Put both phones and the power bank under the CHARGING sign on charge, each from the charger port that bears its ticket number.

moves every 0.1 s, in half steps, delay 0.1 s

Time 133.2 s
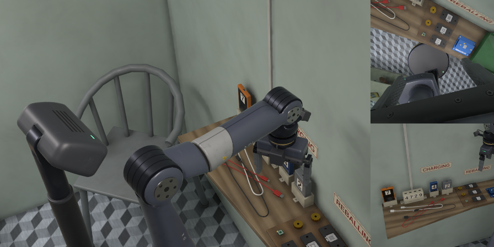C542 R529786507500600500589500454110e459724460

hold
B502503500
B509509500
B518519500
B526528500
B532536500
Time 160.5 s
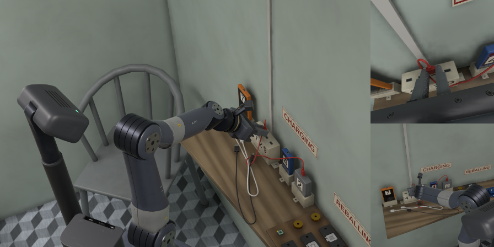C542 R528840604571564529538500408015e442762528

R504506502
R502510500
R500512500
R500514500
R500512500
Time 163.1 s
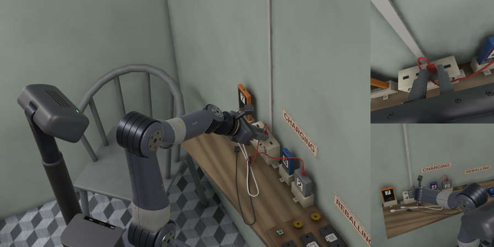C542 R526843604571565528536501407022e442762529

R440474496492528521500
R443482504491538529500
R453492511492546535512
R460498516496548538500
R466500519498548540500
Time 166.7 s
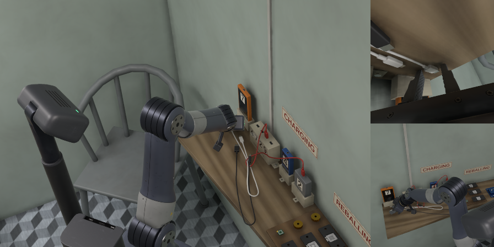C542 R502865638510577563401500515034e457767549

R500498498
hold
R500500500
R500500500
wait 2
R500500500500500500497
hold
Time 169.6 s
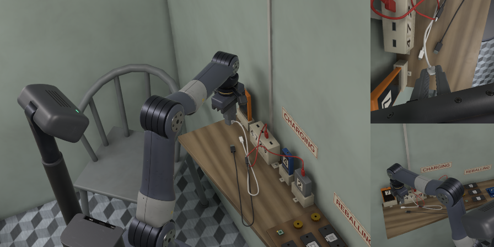C542 R503841620506600496437501422015e455768552

R518484484481452468500
R522484484483452466500
R524486484485450466500
R526488484489452467500
R528490485493452465500
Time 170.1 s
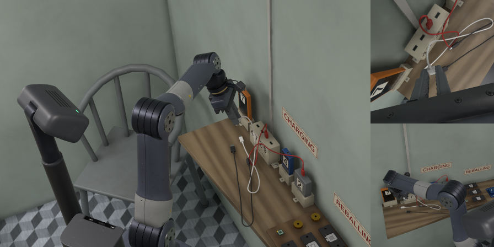C542 R509838616540591491479500402015e449765547

R532492485498450464500
R534494485502452464500
R540496486506452464500
R541498488507454467500
R541502492507460471500
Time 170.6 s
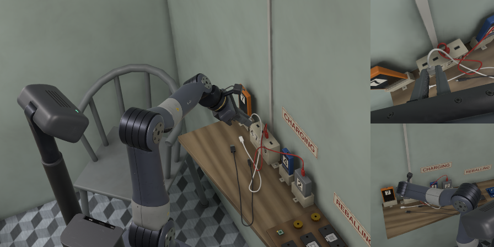C542 R519836612567572517524501403015e443762533

R539508494506468477500
R530514497505482488500
R522514498
R512510501
R504502500
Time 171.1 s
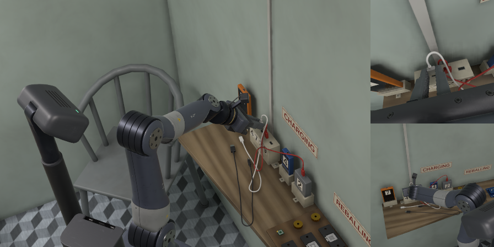C542 R526839611571564530539500408015e444762532

hold
hold
R500506500500502500500
R500512502500504500500
R500516502
R500514500
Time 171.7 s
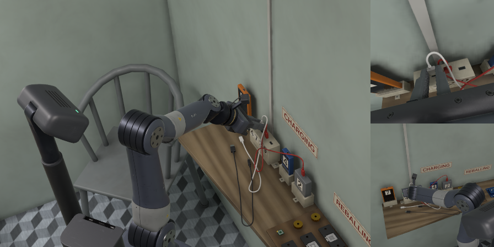C542 R526841612571564528537500407015e444762534

R500514498
R500518498
R500522498
R500526500
R502524500500500502500
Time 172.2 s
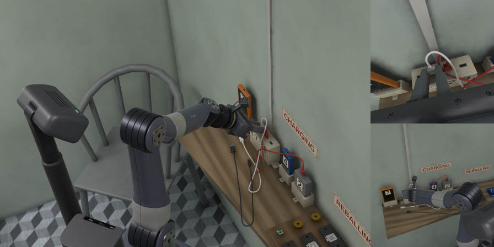C542 R526844612572563529537500407015e445762535

R500516498
R500506498
R500496498
R500494498
hold
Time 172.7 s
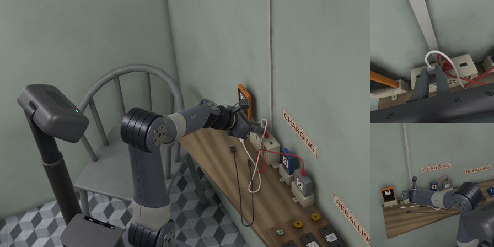C542 R526845612572563529537501407015e445763535

hold
R500498498
hold
hold
hold
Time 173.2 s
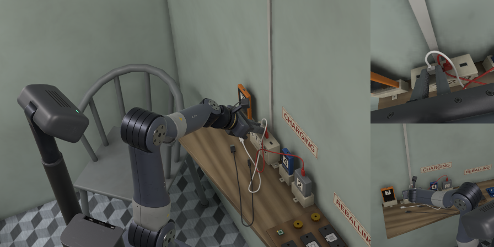C542 R526845612571564529537501407015e445762535

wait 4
R500500498500500500510
R500500498500500500507
hold
hold
R496496498
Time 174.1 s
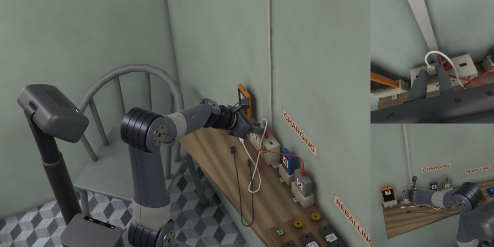C542 R526845612571564529537501407022e445762535

R485486492
R471476489500504502500
R459472486497518512500
R453476487492530521500
R459484492491540529500
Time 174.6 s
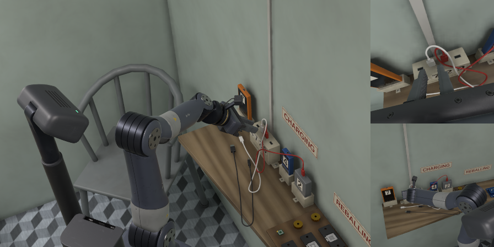C542 R518839609569570519526501403022e442762531

R468492495492548535503
R476498500496550538500
R480500502500548536500
R484502502504550537500
R488502503507550535500
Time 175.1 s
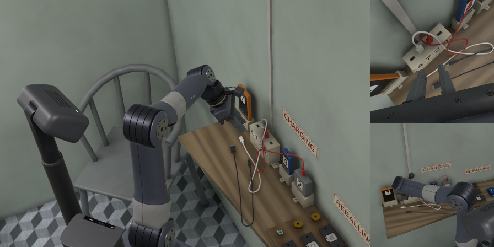C542 R511838609543590492480501402025e447764542

R489504505511548535500
R489506507513548533500
R489506507517548532500
R489508507519548530500
R491508507521548528500
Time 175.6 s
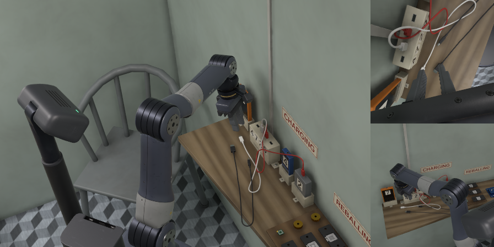C542 R508840611509599493439500421025e454766547

R493510507525550527500
R495510508528550525500
R495510510530548521500
R495512512530548517500
R495514510533548515500
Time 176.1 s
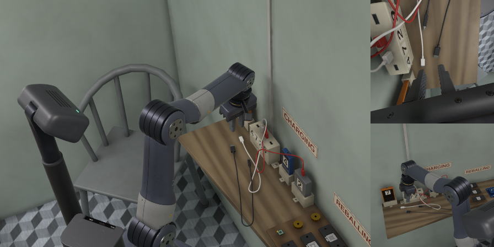C542 R506843614490597520410500457025e456765543

R497516510535548514500
R499516510535548510500
R501520512536550506500
R501522512536550502500
R503528512536548498500
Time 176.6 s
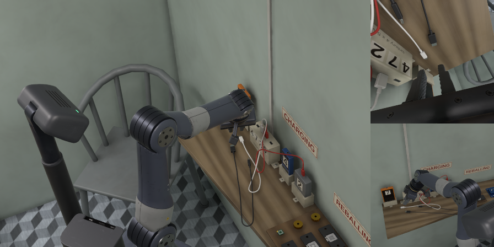C542 R506848618500584554400500501025e450763534

R507534513535544495500
R511542511525534494500
R513546509517524496500
R511540507
R508530503502504500500
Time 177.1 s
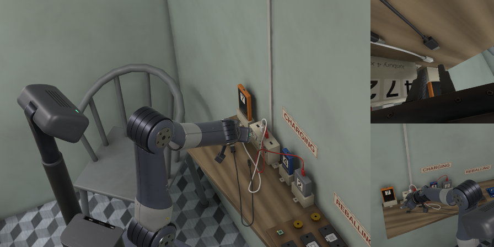C542 R508859621520571567404500529025e451763536

R504514502500502500500
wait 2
R500498498
hold
R500500500
R502500504500498500500
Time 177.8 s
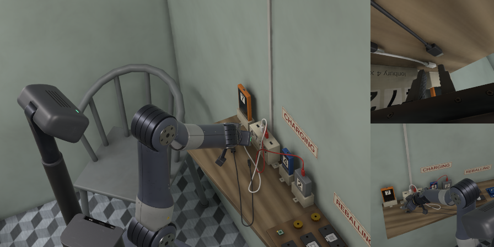C542 R509861621521571567404500530025e452764537

R505502509500496500500
R505502511
R505502511500498500500
R503502508500496500500
R505502509
